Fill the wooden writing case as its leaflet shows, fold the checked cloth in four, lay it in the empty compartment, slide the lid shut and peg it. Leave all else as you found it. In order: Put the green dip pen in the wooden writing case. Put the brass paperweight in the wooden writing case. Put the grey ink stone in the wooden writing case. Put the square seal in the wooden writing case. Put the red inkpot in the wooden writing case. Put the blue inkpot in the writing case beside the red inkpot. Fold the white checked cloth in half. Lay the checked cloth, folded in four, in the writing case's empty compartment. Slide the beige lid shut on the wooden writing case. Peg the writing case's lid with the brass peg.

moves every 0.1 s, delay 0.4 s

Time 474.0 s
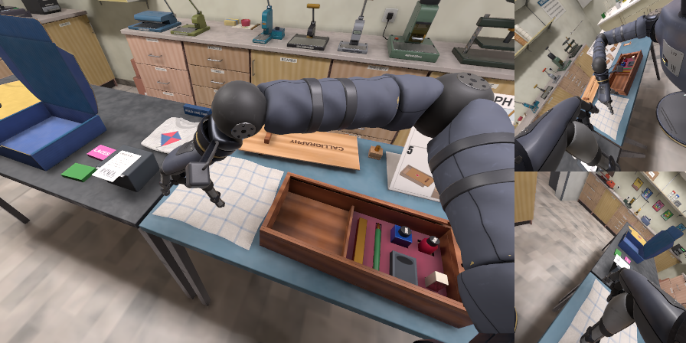C545 R469586319500600500404500528066t515492624i515602625m506544574r490540566l479539560e572542325 L422526295500600500414500450064t515508624i515401626m506457574r490460566l479461560e367541253 E489545

R528524525500531500500t500506500i500499500e510508497 L512539533501496500500t500496500i500503500
R528525525500532499500t500511499i500490499m500500499r500500499l500501499 L512538533501496500500t501483497i501517497m500500498r500499498l500500498e503513509
R528524526500532499500t499500500i500496500m500500499r500501500l500501500 L512538533501496500500t500498500i500503500m500499500r500499500l500499500
R528524525500531500500t500502500m500499500 L511538533501496500500t500499500m500500501r500500501l500500501
R527524524500530500500t501509499i501490498m500500499r500500499l501500500 L511539533500496500500l500500501
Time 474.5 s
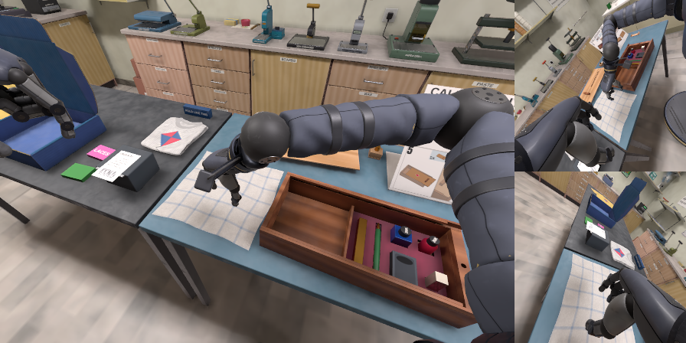C545 R482598331500600500430500572035t515512624i515579626m506544574r490540566l479539560e581547323 L428546311500600499417499444032t515485624i515421625m506457574r490460566l479461560e368550256 E489545

R525522522500527500500t500502500i499501500m500500501r500499500 L512539533500496500500
R516520515500518499500 L512539533501497500500
R507518506500508499500i499506501r500500501 L511538533501497500500
R501511501t500498500 L511538533501496500500
R500504500 L512539533501496500500
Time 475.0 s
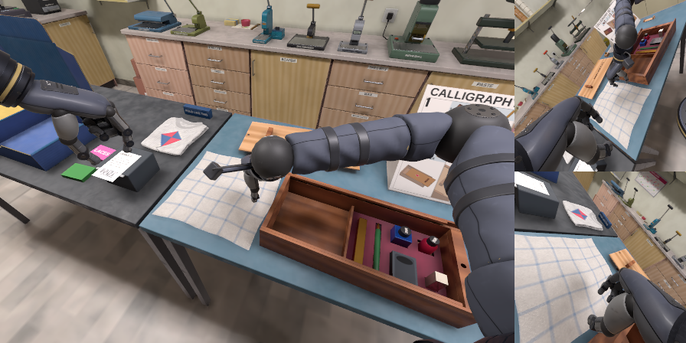C545 R499613346499600500487500599019t515522624i516569625m506543573r490540566l479539559e583555322 L435569331500600499422499438024t515481624i515426625m506457574r490460566l478461560e372560265 E489545

L512539533501496500500e515514516
L512538533501496500500e516513516
L512538533501496500500e519514518
L512538533500496500500e521515518
L511537532500496499500e522514517
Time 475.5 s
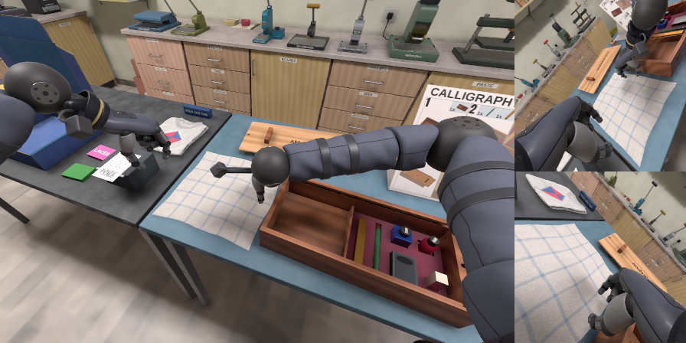C545 R502619349500600500499500600024t515519624i515574626m506543575r490540566l479539559e583558323 L440588347500600499425499434025t515481624i515426625m506457575r490460566l478461560e378567272 E489545

L510534528501497500500
L506528518501498500500
L502521508
L500510502
L500503500
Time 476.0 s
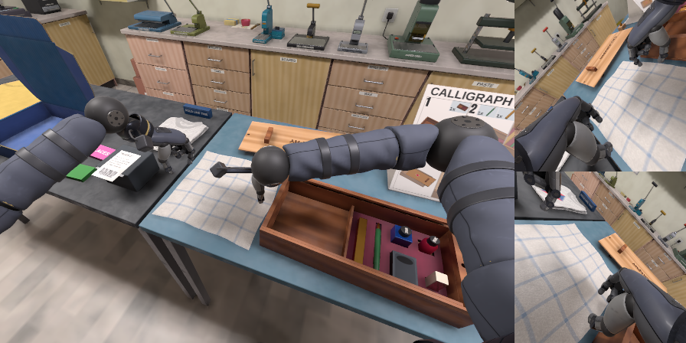C545 R502619349500600500498500600024t515519624i515574626m506543575r490540566l479539559e583558323 L447609365500600499430499428025t515481624i515426625m506457575r490460566l478461560e389574282 E489545

hold
hold
hold
R501508501 L501507501
R502515503 L502514503
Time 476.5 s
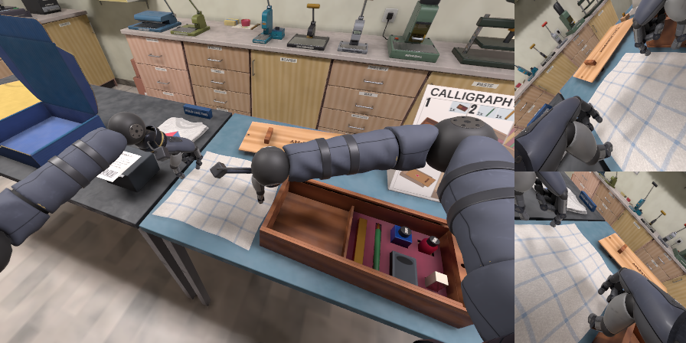C545 R502619349500600500498500600024t515519624i515574626m506543575r490540566l479539559e583558323 L448619370500600500431500427025t515481624i515426625m506457575r490460566l478461560e393579284 E489545

R502517503501501500500 L502516503
R501514502 L501514502
R500512500 L500513500
R500510499e500503500 L500510499501499500500
R500506499 L500506500
hold
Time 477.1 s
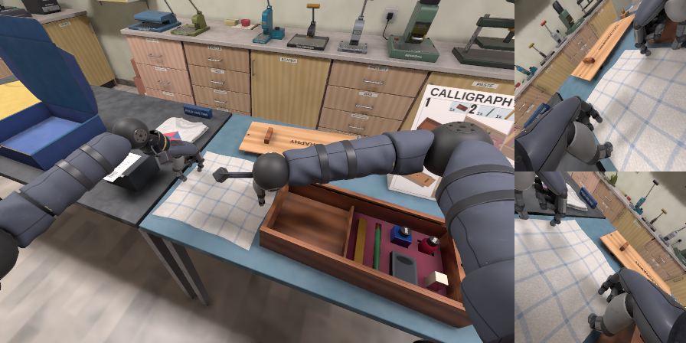C545 R503624350500600500499500600024t515519624i515574626m506543575r490540566l479539559e583560322 L449624371500600500431500427025t515481624i515426625m506457575r490460566l478461560e395581285 E489545

hold
Rt500504501i500495500 Lt500496500i500504500
Ri500494500 Lt500495500
Rt500505500 Li500505500
Rt501506500i500494500 L500503500t500496500i500505500
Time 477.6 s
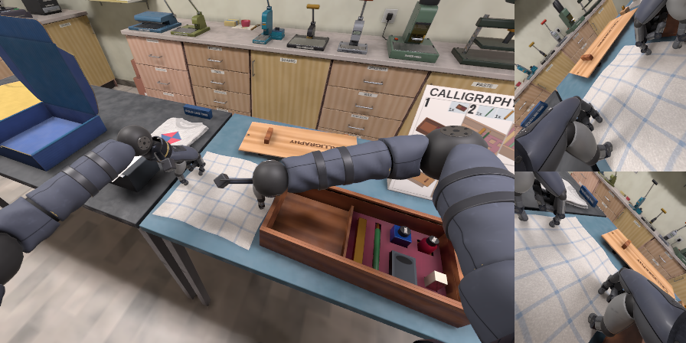C545 R503627351500600501499499600024t515520624i515575626m506543575r490540566l479539559e582562323 L449627371500600501432501427025t515481624i515426625m506457575r490460566l478461560e395583284 E489545

R501505501500500500500t501506500i500494500 Lt500497500i500505500
Ri500494500 Lt500497500i500505500
Rt500506500i500493500 Lt500497500i500505500
Rt500506500i500493500 Lt500497500i500505500
Rt500507500i501493500 Lt500496500i500506500
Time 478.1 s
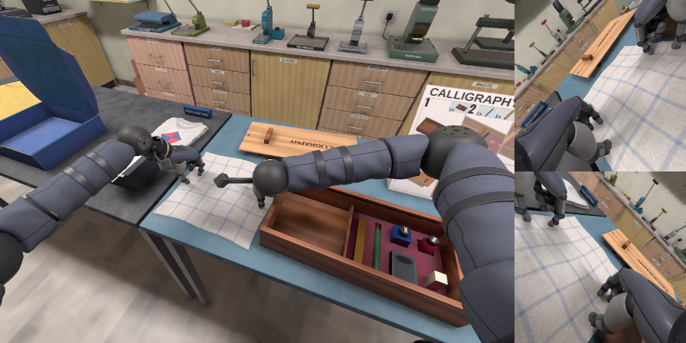C545 R502627350500600501499499600018t514523625i515569626m506543575r490540566l479539559e582562323 L449627371500600501432501427018t515476624i515430626m506457575r490460566l478461560e395583285 E489545

R501505500t500506499i501492499 Li500506500
Rt500506499i501491499 Lt500496500i501507499
Rt500506500i501491499 Lt500496500i501507499
Ri501492499 Li501507499
Rt500504500i501491498 Lt500496500i500505500
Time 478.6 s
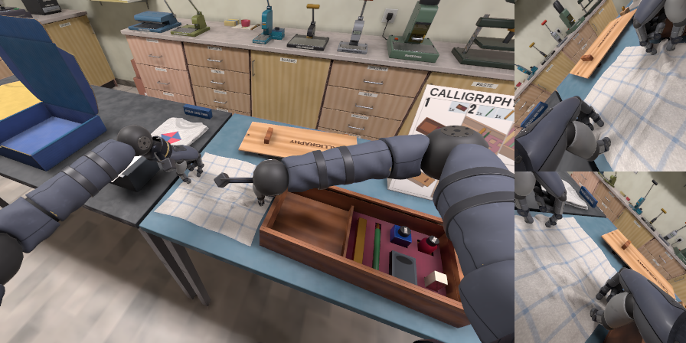C545 R502627351499600501499499600007t515530625i515561627m506543575r490540566l479539559e582562323 L449627371500600501432501427011t515472624i515436626m506457575r490460566l478461560e395583284 E489545

Rt500505500i501493498 Li500504500
Rt500505500 Lt499496500i500504500
Rt501504499m500500499r500500499 Lt500496500i501504500
Rt501509497i502489496m500500497r500500498l500500499 Lt500496500i501504500
Rt502513495i503484494r500500497l500500497 Lt500496500i501505499
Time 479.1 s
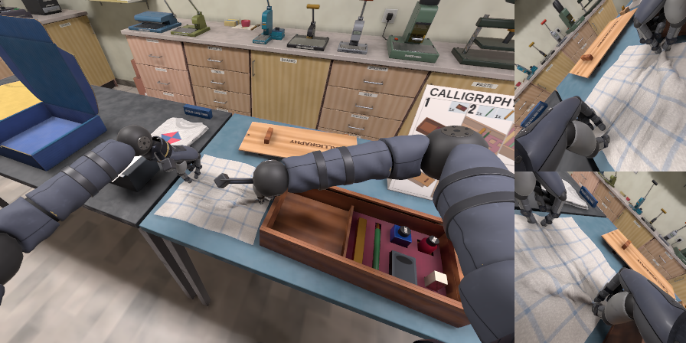C545 R502627351500600501499499600000t515538625i516552626m506543575r490540566l479539559e582562323 L449627371500600501432501427000t515466624i516445625m506457575r490460566l478461560e395583285 E489545

Ri503484494m500500497r500500497 Lt500495500
Rm500500497r500500497 Lt500495500i500505499
Rm500500497r500500497l501501498 Lt500497499i500503499
Rt501514495m500500497r500500497l501501498 Lt501492497i502509497m500500498r500500498l501500499
Rm500500497r500500497l500501498 Lt501486495i502514495m500500497r500500497l501500497
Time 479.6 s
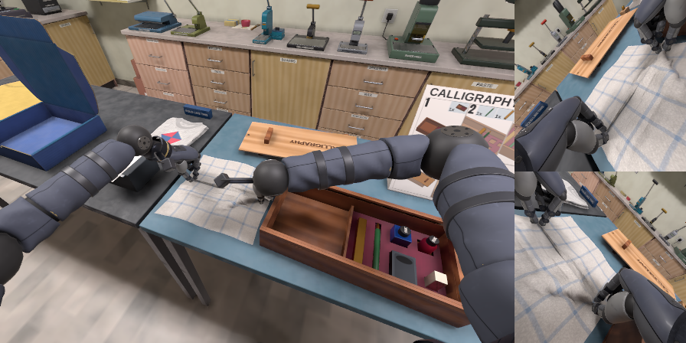C545 R503627351500600501499499600000t515538625i517552626m506543572r490540564l479539557e582562323 L449627371500600501432501427000t515463625i517448626m506457575r490460566l478461560e395583285 E489545

Rm500500497r500500497l500500498 Lt501485495i502514494m500500497
Rm500500497l500500498 Lt501484495m500500497r500500497l501500497
Rm500500497r500501498l500501498 Li503514494m500500497r500500497l501500497
Rl500501498 Lm500500497r500500497
Rm500501498 Lt504484495m500500497r500500497l500500498
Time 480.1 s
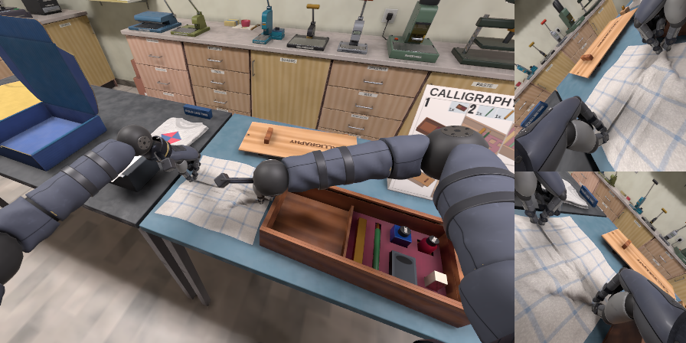C545 R503627351500600501499499600000t515538625i519551626m506544567r490540559l479541554e582562323 L449627371500600501432501427000t515462625i517450625m506457572r490460564l479461557e395583285 E489545

Rr499501499 Lm500500497r500500497l500500498
R500500500m500501499 L500499500m500500497l500500498
R500493500r499501499 L500491500m500500497r500499498l500499498
R499484501r500502499 L500482500m500500497
R499477500 L501477499m500499498r499499499
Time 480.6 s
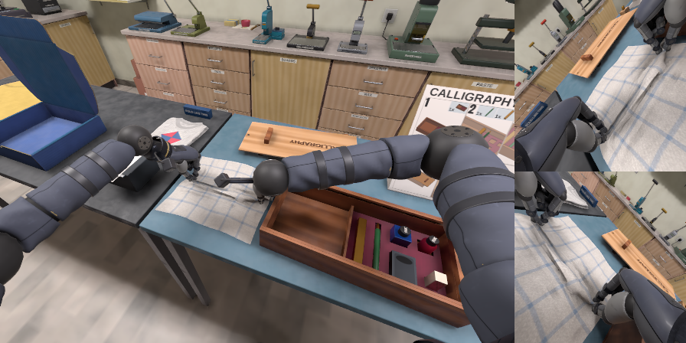C545 R503627351500600501499499600000t515538625i519551626m506544563r490541557l479541551e582562323 L449627371500600501432501427000t511461625i518452625m506457568r490460560l479461554e395583285 E489545

R499477499e500485501 L501477499r499499499l500499499
R500481500 L501482500m500499499
R500488501 L500488500m500499499r500499499l500499499
L500495500r500499499
Lr500498499
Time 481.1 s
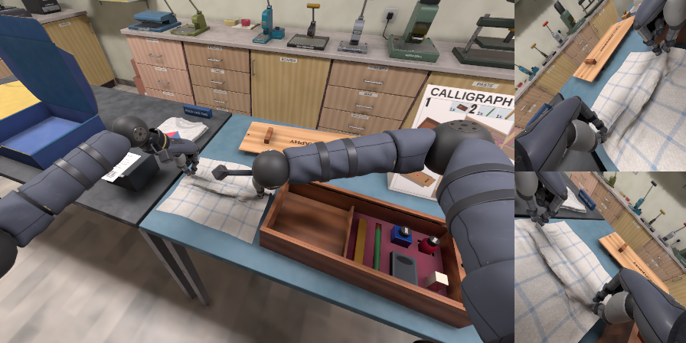C545 R502619350500600501499499600000t515538625i519551626m506545563r490543556l478541551e583557323 L450619371500600501432500427000t511461625i518452625m506456563r490459557l479460552e394579285 E489545

hold
hold
R501489506 L501489506
R503477513 L503477513
R505468518 L505468518
R506465520 L505465520e516477518
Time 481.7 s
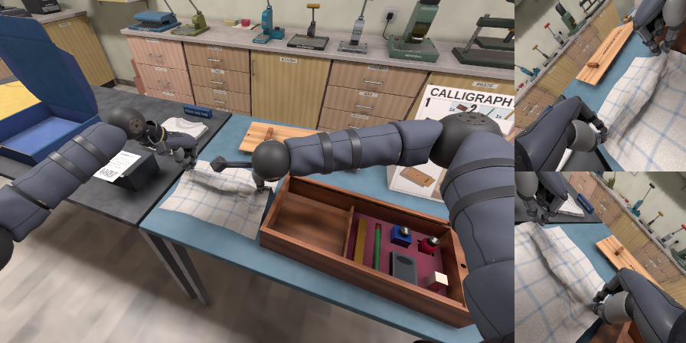C545 R502616350500600501499499600000t515538625i519551626m506545563r490543556l478541551e583556323 L450616371500600500432500427000t511461625i518452625m506455563r490457556l478459551e394578285 E489545

R505462521 L505462521e518473519
R504462521 L505462521
R505462521e500481498 L505462521
R505465519e500482498 L504465520
R503479513e499490499 L502479513
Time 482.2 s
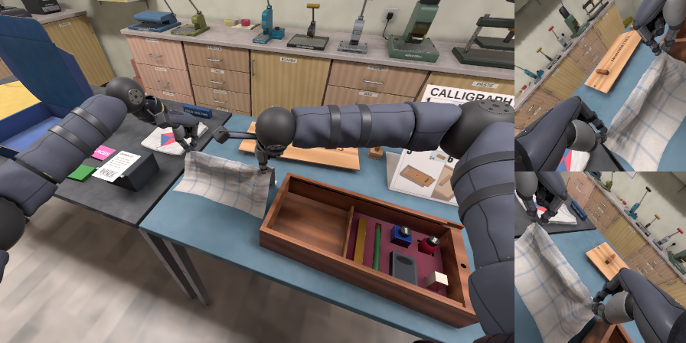C545 R504601359500600500499500600000t515538625i519551626m506545563r490543556l478541551e585550322 L451601379500600500432500427000t511461625i518452625m506455563r490457556l478459551e399570292 E489545

R500496505 L500497505
R497512498 L497513498
R495523491 L495523492
R494527485 L494527485500501500500
R493525481 L493525481
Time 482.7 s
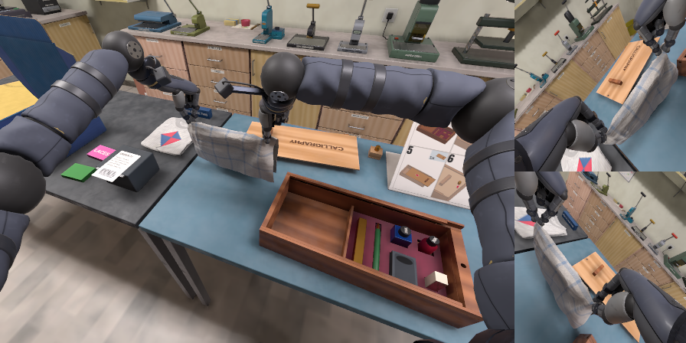C545 R506586368500600500499500600000t515538625i519551626m506545563r490543556l478541551e585541321 L453586388500600500432500427000t511461625i518452625m506455563r490457556l478459551e411557300 E489545

R492523479 L492523479500500500500
R492522478e496506502 L491522478
R492522477499499500500 L491522477e478513483
R491521477 L491521477
R491521477 L492521477
